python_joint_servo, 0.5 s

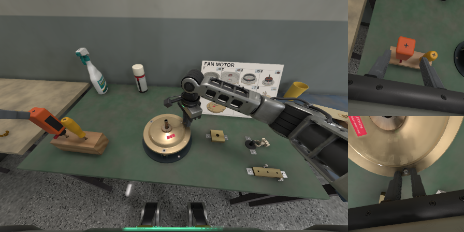R joints 64 21 -72 91 66 -97 130, 448 -58 80, 0 1 -100, 91 42 1, 19. L joints 91 119 -82 128 -87 59 3, 337 453 255, 62 -7 -78, -11 -99 0, 58. Torso joints 385. Base. Head 0 49. Camera 118 0 496, 66 0 -75, 0 -100 0
right.servo_j([1.119, 0.368, -1.265, 1.590, 1.151, -1.691, 2.262])
right.gripper.move(0.019)
left.servo_j([1.594, 2.076, -1.431, 2.231, -1.519, 1.032, 0.055])
left.gripper.move(0.058)
torso.move(0.385)
base.move(0.000, 0.000, 0.000)
head.move(-0.001, 0.849)

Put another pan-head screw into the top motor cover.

right.servo_j([1.058, 0.637, -1.188, 1.895, 1.196, -1.740, 2.415])
left.servo_j([1.594, 2.077, -1.435, 2.231, -1.521, 1.029, 0.054])
torso.move(0.386)
head.move(-0.001, 0.846)
